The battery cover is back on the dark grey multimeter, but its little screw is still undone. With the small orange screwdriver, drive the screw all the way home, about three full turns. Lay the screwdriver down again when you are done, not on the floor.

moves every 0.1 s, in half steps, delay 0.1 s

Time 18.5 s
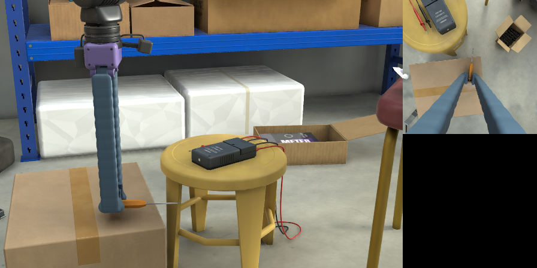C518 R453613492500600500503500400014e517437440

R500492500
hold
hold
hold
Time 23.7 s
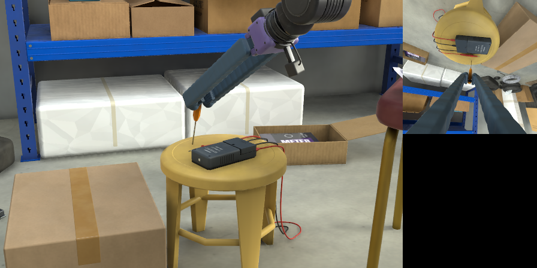C518 R497575546456561566417500444014e546405471

R499502502467500478500
R499502504467500478500
R498502506467500478500
R499502504469500479500
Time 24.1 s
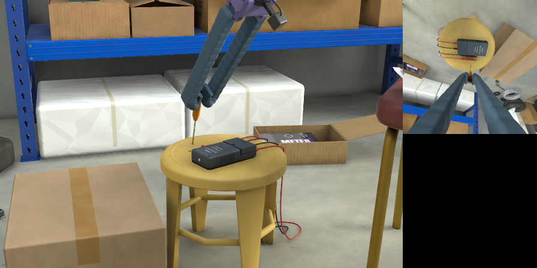C518 R496575547468582548417500445014e547387470

R499502504471500480500
R499502504473500480500
R496502505474500483500
R496502507474500483500
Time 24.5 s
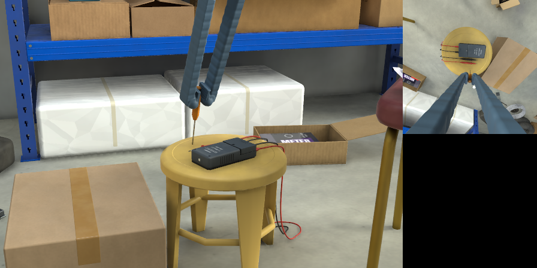C518 R496575548481594528417500445014e547384470

R496502507476500483500
R496502507480500485500
R497504508483500488500
R498502506489500494500
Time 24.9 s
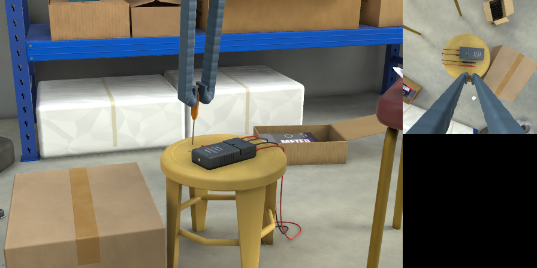C518 R495575549494599510417500445014e546396471

hold
hold
hold
R499484502502500501493
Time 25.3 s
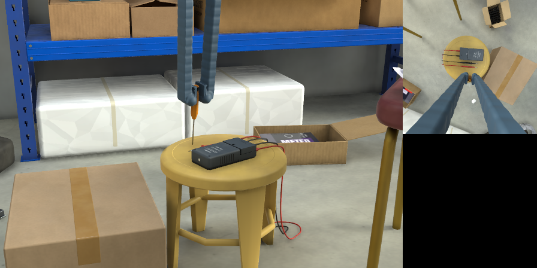C518 R495575550495600507417500445014e547403472

R501464498500494500493
R510448491501466498493
R518446485500436494500
R525450477499426491500
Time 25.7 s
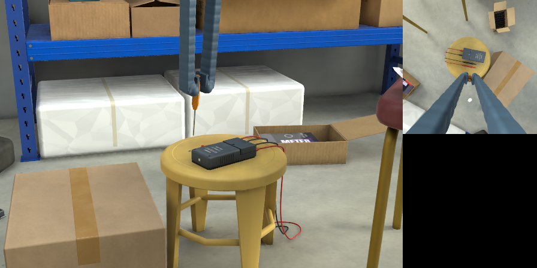C518 R496568548495600507428501430013e547395471

R534462469497424490500
R538468464496424492500
R540474463496426494500
R541482461494426494500
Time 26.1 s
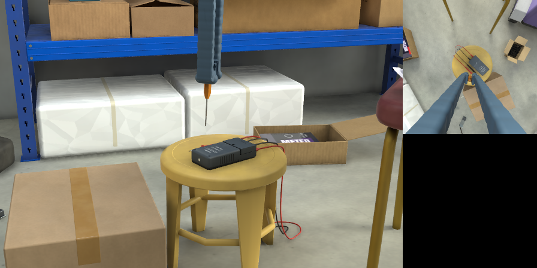C518 R503560542497600504479504402013e549381471

R541488459494424494500
R541498461496436494500
R538510462497454497500
R526514475497474497500
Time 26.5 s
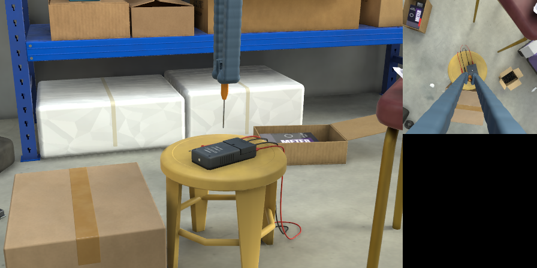C518 R512559533499600501530501405013e551374470

R511508491
R503504499
R500502500
hold
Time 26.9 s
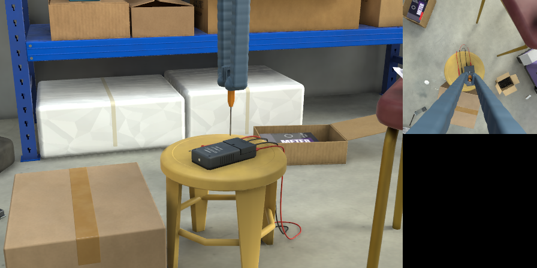C518 R514562531500600499537499407013e552374471

hold
hold
hold
R502498501500466500500
R504498499500432500500
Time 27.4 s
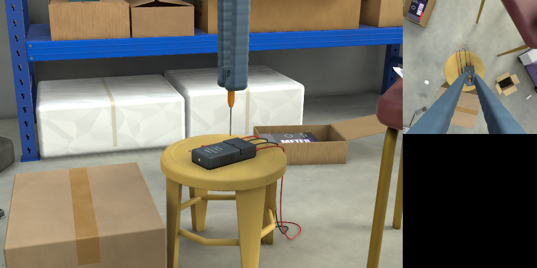C518 R514562531500600500537500407013e552374471

R505500498500422500500
R505498498501422503500
R504498499501420503500
R504498499500420500500
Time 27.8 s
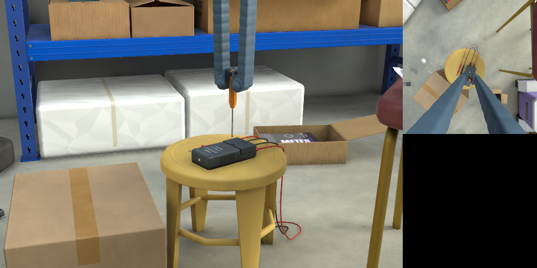C518 R515563531500600500581500441013e552374471

R505500498500420500500
R505500498500420500500
R505498498500420500500
R505498498500426500500
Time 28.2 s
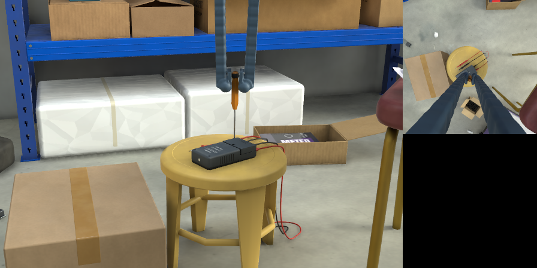C518 R516563530500600500600500499013e552374471

R504500499500454500500
R502500501500486500500
R500502500
hold
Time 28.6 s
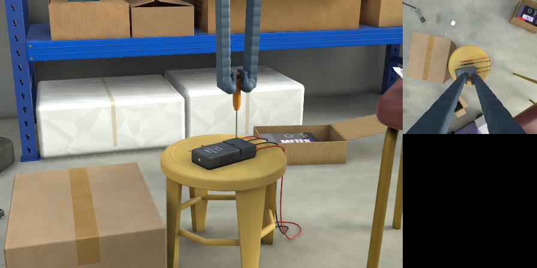C518 R517564530500600500594500534013e553374471

hold
hold
R495504509
R490510516
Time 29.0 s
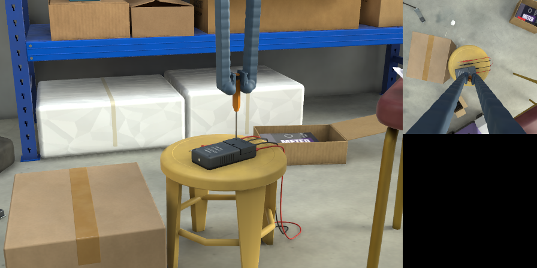C518 R517564530500600500594500534013e552375471

R494512511
R498506506
R500504500
R501506498
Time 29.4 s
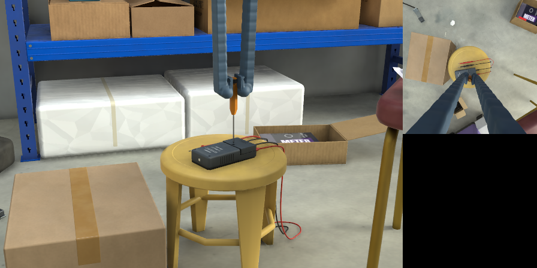C518 R515567533500600500594500534013e552379472

R501504498
R500504500
hold
hold
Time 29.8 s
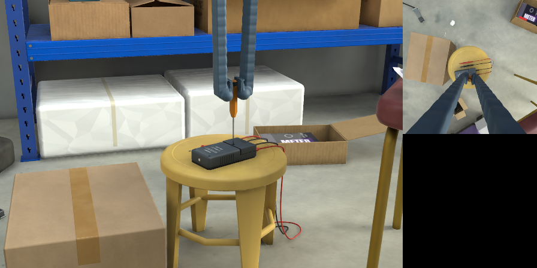C518 R515568532500600500594500534013e552381472

hold
R503502499502534501500
R502502501502568501500
R504504501499580502500
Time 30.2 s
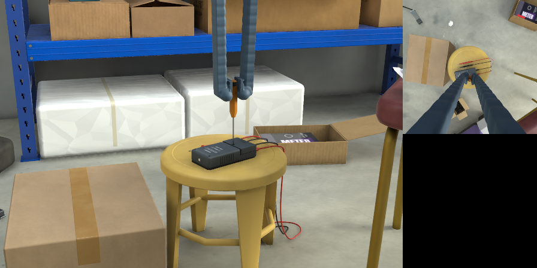C518 R515568532500600500597500524013e552380472

R504504499499580502500
R503502497502582501500
R503502497503582499500
R503504499500580500500
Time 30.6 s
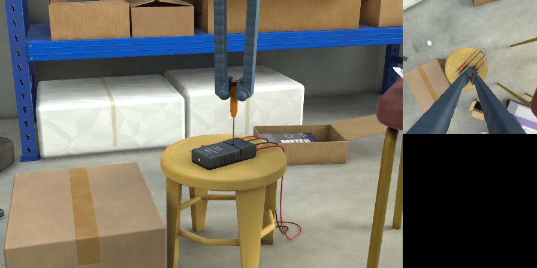C518 R516568533500600500593501463013e552380473

R503504499497582501500
R503504497499582502500
R502502494500582500500
R502502494500582500500
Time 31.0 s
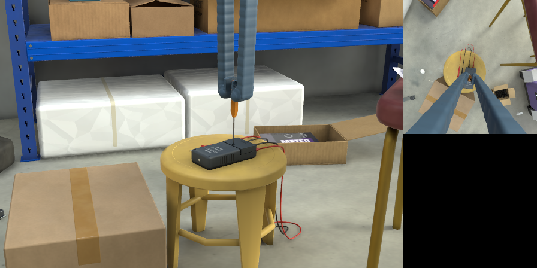C518 R516568532500600500555500416013e553380473

R501504496497582501500
R501504496499582502500
R499504496499582502500
R499502496500582500500
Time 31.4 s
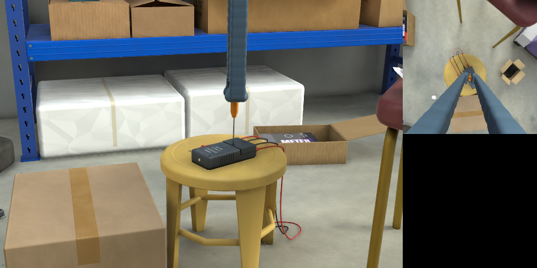C518 R516568532500600501496501400013e552379472

R499502496500580500500
R499502496499580502500
R501504496499582502500
R499504497499582502500
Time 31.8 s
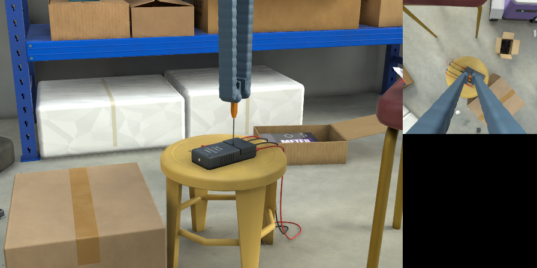C518 R516568531501600501438501421013e552379472

R499502497499580502500
R499502497499578502500
R499502497499578502500
R499502497499580502500
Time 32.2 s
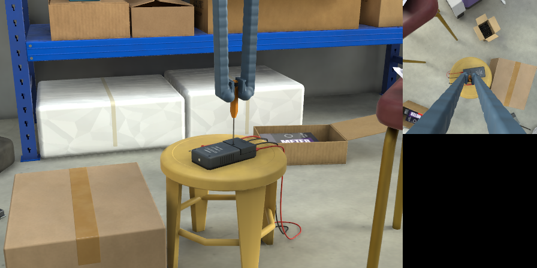C518 R516568531501600501404501471013e551379472

R497504497499582502500
R497504497501582503500
R498502499501580503500
R498502499499580504500
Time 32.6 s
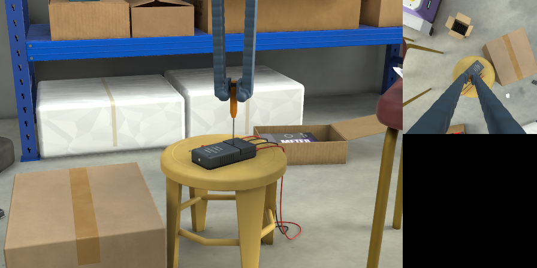C518 R515568531501600501405501532013e551379472

R497502501499582504500
R498502499501582503500
R497502501501582503500
R499502502501582503500
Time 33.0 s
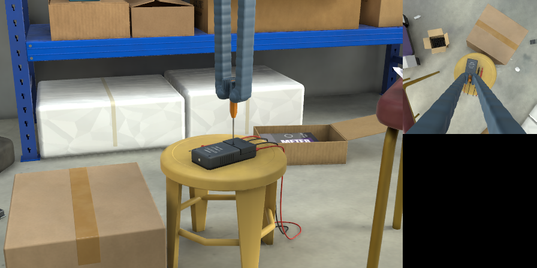C518 R515568531501600500441500581013e551380472

R499502502499582502500
R499502502502582501500
R500502500502582501500
R502502501501582503500
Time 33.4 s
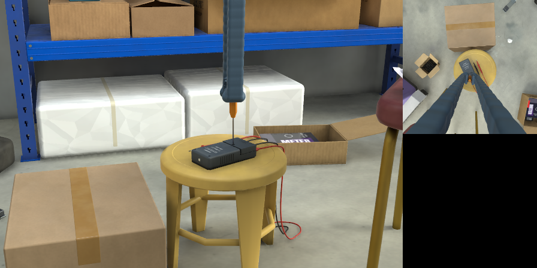C518 R515568532501600500500500600013e551380472

R501502503499580502500
R501504503499582502500
R502504501502574501500
R501502498502544501500
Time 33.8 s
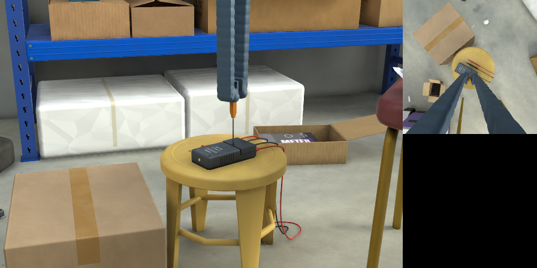C518 R515568532500600499558500581013e552381472

hold
hold
hold
R503494499
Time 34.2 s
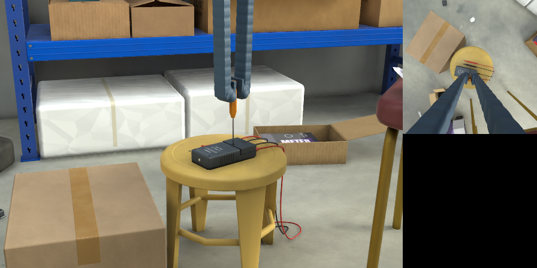C518 R515568532501600500573499569013e551381472

R501484498499494502500
R501484498499466502500
R498490499500436500500
R498498499500422500500
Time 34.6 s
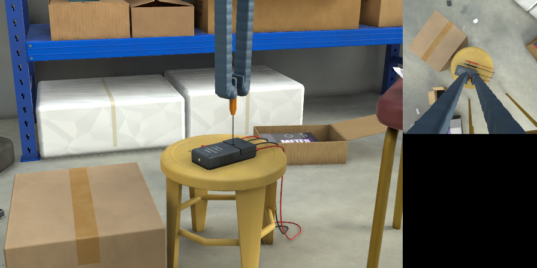C518 R515567532500600500564500577013e552378472

R499496497500418500500
R501496496500420500500
R501496496500420500500
R501496498500420500500
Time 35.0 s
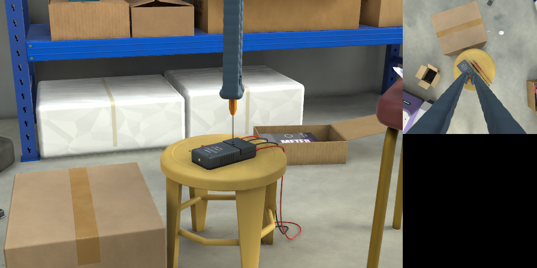C518 R515567532500600500509500600013e552378472

R501496498500420500500
R501496496500420500500
R501496496500420500500
R501496496500420500500
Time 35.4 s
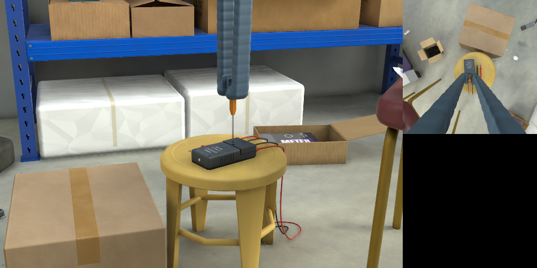C518 R515567531500600500449500586013e552378472

R503498499498420499500
R503498499500420500500
R503498497500420500500
R505494498500420500500
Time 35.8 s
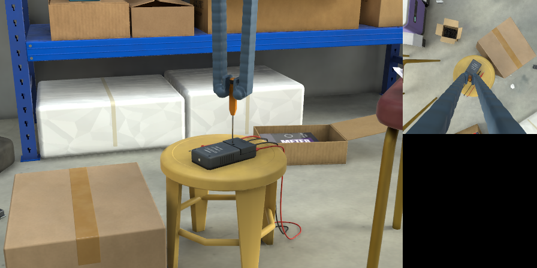C518 R515567531500600500408500540013e552378472

R504496499500420500500
R504496501500420500500
R504496501500420500500
R502496501500420500500
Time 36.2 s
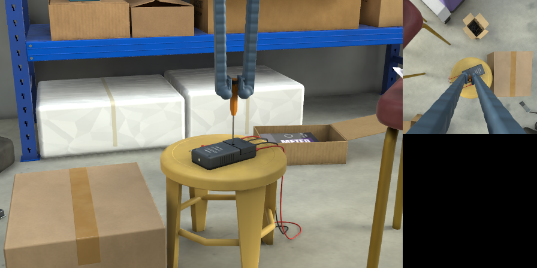C518 R516567531500600500402500480013e552378472

R502498501500422500500
R504498501500420500500
R504496501502422501500
R502496501502422501500
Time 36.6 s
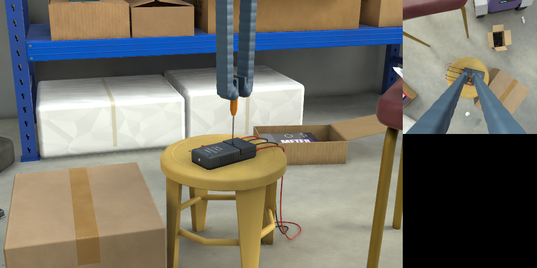C518 R516567531500600499432500427013e552378472

R502496501500420500500
R501496503500418500500
R501496503500420500500
R501496503500420500500
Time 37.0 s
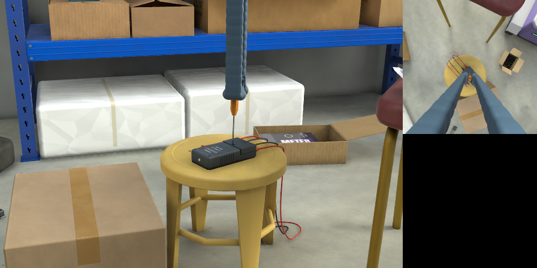C518 R516567531500600500487500401013e553378472

R501498503500418500500
R501498503502420501500
R499496502502420501500
R497496501500420500500
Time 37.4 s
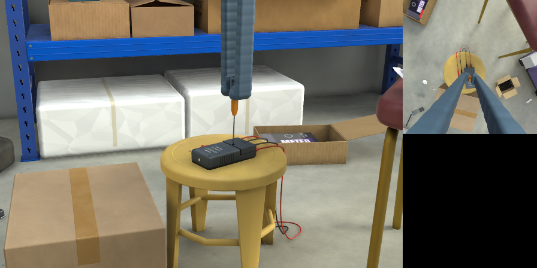C518 R516567532500600500547500412013e553378472

R499496502500420500500
R499496502500420500500
R497496501500420500500
R497498501500420500500
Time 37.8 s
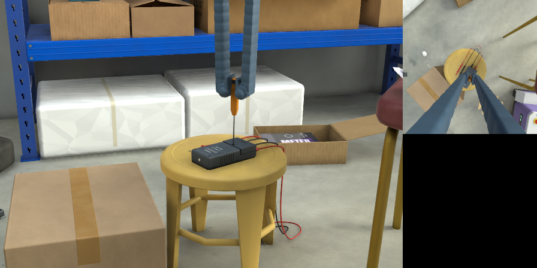C518 R516567532500600500590500456013e553379472

R498498499500420500500
R498496499499420502500
R498496499499426502500
R500498500500458500500
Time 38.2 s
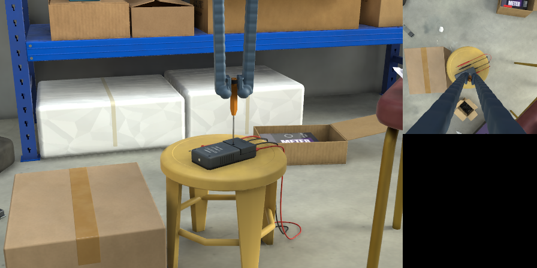C518 R515567533500600500599500516013e552379472

R500502500500486500500
R500504500
R502502501
R502502501
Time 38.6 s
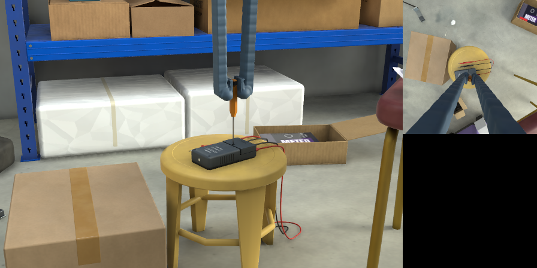C518 R515568533500600499594500535013e552381472

R501502498
R501502498
hold
hold
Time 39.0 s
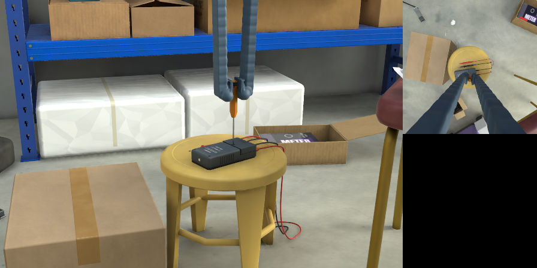C518 R515568533500600500594500535013e552381473

R503502499502536501500
R503504499502570501500
R504504499500580500500
R503504499500582500500
